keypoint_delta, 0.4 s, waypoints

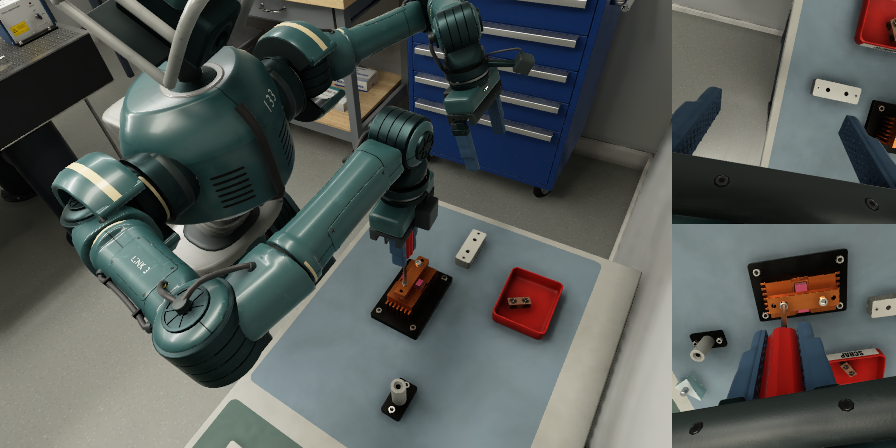R 31 544 438, 0 100 -1, 50 1 86, 24. L 195 528 646, 26 95 -19, -58 0 -82, 102. Base. Camera 704, -10 73 68, 99 13 0

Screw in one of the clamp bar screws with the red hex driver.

R500502500501500536497499465 L500500500 B500500500
